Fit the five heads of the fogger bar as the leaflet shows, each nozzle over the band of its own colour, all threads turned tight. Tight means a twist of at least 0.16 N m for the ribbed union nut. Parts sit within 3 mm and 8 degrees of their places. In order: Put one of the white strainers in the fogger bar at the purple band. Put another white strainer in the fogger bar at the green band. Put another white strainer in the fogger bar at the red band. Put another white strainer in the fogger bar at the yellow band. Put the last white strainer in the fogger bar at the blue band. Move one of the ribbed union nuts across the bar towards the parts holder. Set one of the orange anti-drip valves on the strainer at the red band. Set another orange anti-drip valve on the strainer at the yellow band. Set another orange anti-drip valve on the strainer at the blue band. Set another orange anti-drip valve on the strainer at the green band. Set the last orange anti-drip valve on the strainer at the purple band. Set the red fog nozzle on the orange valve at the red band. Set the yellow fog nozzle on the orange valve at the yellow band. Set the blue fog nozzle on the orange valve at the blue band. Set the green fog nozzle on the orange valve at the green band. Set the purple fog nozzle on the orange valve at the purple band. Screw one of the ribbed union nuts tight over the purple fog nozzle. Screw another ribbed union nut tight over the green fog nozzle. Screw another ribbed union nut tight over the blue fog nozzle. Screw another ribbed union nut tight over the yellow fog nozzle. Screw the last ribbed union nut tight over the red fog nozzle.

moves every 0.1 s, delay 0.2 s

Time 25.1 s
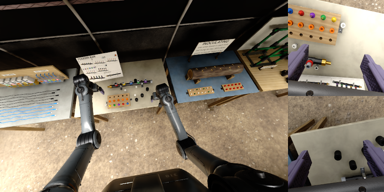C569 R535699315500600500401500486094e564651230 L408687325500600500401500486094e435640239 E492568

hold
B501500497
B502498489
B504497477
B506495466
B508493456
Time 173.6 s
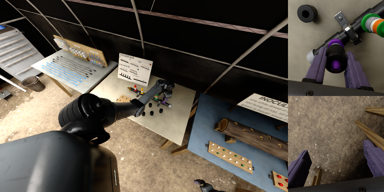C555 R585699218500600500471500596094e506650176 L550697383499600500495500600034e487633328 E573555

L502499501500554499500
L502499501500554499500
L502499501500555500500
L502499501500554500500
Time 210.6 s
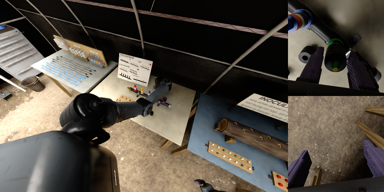C555 R586699218500600500471500596094e506651176 L532697393500600500599500513043e499628324 E573555

hold
L500500500500500500495
hold
L500500500500500500495
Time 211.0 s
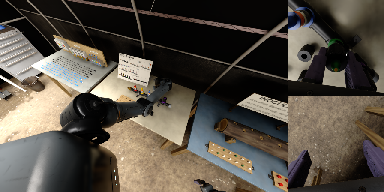C555 R586699218500600500471500596094e506651176 L532697393500600500599500514034e499628324 E573555

hold
L500500500500500500504
hold
L500500500500502500500e497502501
L500500500500512500500e493505501
L500500501500525500500
L500500501500538500500e480513499
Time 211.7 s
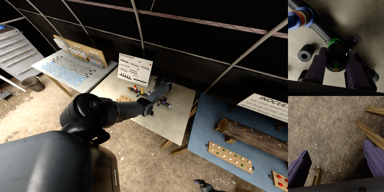C555 R586699218500600500471500596094e506651176 L532697393500600500599500510034e498629324 E573555

L500500500500547500500
L500500500500551501500
L500500500500552501500
L500500500500553500500
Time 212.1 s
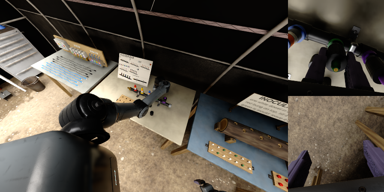C555 R586699218500600500471500596094e506650176 L532697393500600500587500451034e490634323 E573555

L500500501501553500500
L500500501501552500500
L500500501500552500500
L500500501500552500500
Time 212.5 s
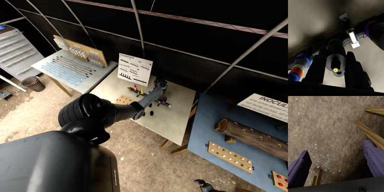C555 R586699218500600500471500596094e506650176 L532697393500600500525500403034e484638321 E573555

L500500501501552500500
L500500501501552500500
L500500501500552500500
L500500501500552500500
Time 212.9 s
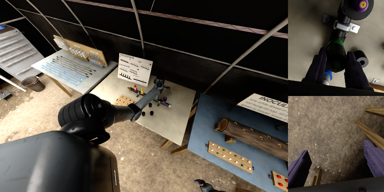C555 R586699218500600500471500596094e506650176 L532697393500600500447500415034e480640320 E573555

L500500501501552500500
L500500501501552500500
L500500501500552500500
L500500501500552500500
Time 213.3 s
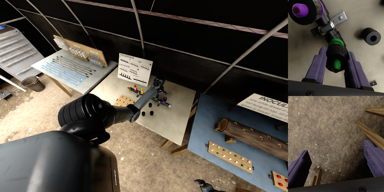C555 R586699218500600500471500596094e506650176 L532697393500600500402500479034e479641320 E573555

L500500501500552500500
L500500501500552500500
L500500501500551500500
L500500501500552500500
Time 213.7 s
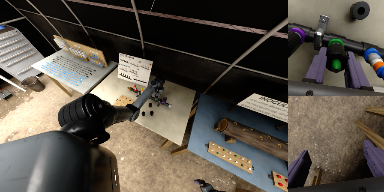C555 R586699218500600500471500596094e506651176 L532697393500600500417500556034e478640321 E573555

L500500501500552500500
L501500501500552500500e501492514
L501500501500551500500
L500500501500551500500
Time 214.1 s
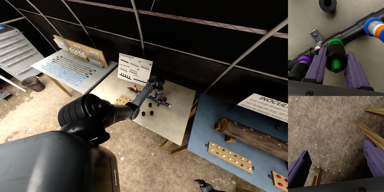C555 R586699218500600500471500596094e506650176 L532697393500600500483500599034e478638325 E573555

L500500501500552500500
L501500501500552500500
L501500501500552500500
L500500500500552500500e498491514
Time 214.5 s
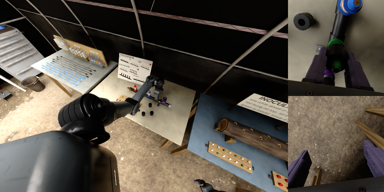C555 R586699218500600500471500596094e506650176 L532697393500600500559500581034e478634332 E573555

L500500500500552500500e498497505
L500500500501552500500e499499501
L500500500500550500500e499499502
L500500500500542500500e500500500
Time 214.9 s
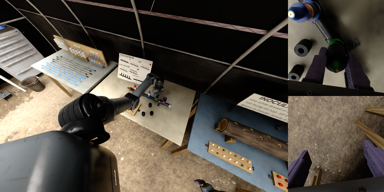C555 R586699218500600500471500596094e506650176 L532697393500600500599500513034e477631336 E573555

L500500500500534500500e500501499
L500500500500531500500e500500499
L500500500500529500513e500499501
L500500500500517500500
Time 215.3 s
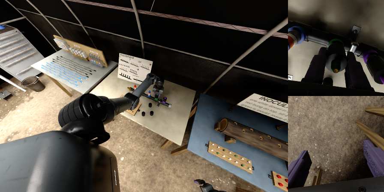C555 R586699218500600500471500596094e506650176 L532698393500600500590500456035e478631336 E573555

L500500500500504500500
L500500500500499500500
hold
hold
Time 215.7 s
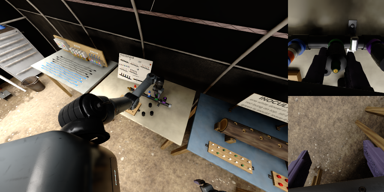C555 R586699218500600500471500596094e506651176 L532698393500600500579500439039e477631336 E573555

hold
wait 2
L500486499500478500500e510510481
L499474496500456500500e519517465
L495475483500450500500
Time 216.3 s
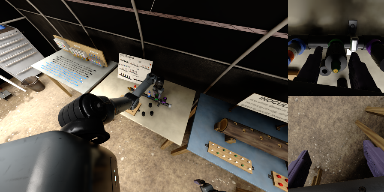C555 R586699218500600500471500596094e506650176 L532697393500600500582500443048e479633333 E573555

L489481471500449500500
L484495460500448501500
L483508455500448501500
L483518454500449501500
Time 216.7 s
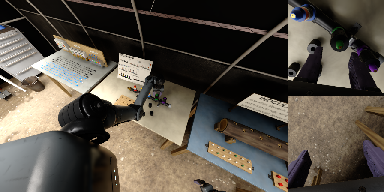C555 R586699218500600500471500596094e506651176 L529687384501600500599499516048e484642311 E573555

L484523457499449500500
L486528461500449500500
L488531465500450500500
L491530475500450500500
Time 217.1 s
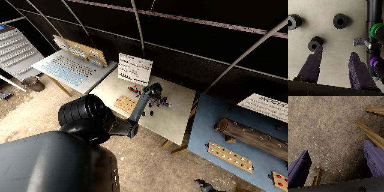C555 R586699218500600500471500596094e506650176 L522695365500600500558500582048e471650292 E573555

L495525486500449500500
L498514495500449500500
L500504499500450499500
L500500500500450499500
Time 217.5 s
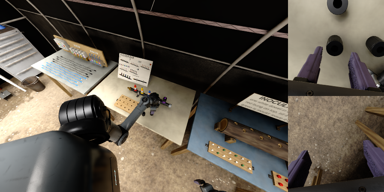C555 R586699218500600500471500596094e506650176 L518707355499600500483500599048e459652288 E573555

L500499500500449500500
L500500500500449500500
L500500500500450500500
L500500500500450500500
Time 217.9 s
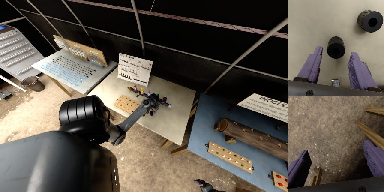C555 R586699218500600500471500596094e506650176 L519707355500600500418500558048e457652289 E573555

L500500501500453500500
L500500500500472500500
L500500500500491500500
hold
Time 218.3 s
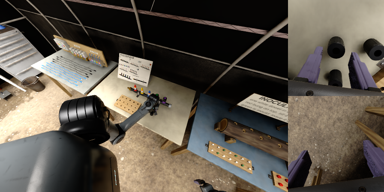C555 R586699218500600500471500596094e506651176 L518708355500600500400500490048e456652290 E573555

hold
L500506500
L500512499
L500517499
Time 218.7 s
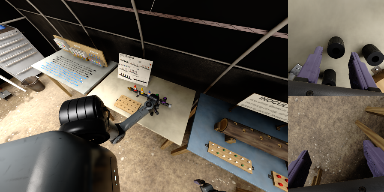C555 R586699218500600500471500596094e506650176 L518708355500600500401500487048e456652290 E573555

L500519500
L500516500
L500511500500500500495
L500505500
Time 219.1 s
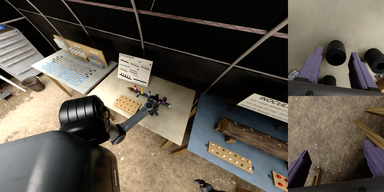C555 R586699218500600500471500596094e506651176 L518715355500600500401500487048e458652289 E573555

hold
L500500500500500500495
L500500500500500500495
L500500500500500500495
